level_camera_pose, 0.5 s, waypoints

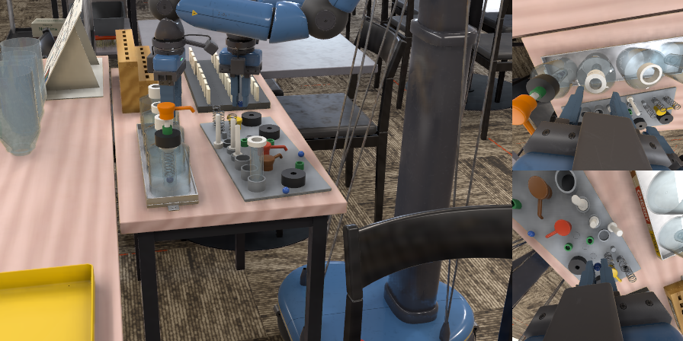R -33 583 1620, 0 100 -1, -99 0 15, 14. L -179 538 1452, 0 100 0, 12 0 99, 51. Base. Camera 697, 0 43 90, 100 -1 0
R492646655500600499401500515014 L455634613500600500512500599051 B500500500

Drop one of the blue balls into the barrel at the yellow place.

R476635657500600500407500536012 L480641619499600500512500599051
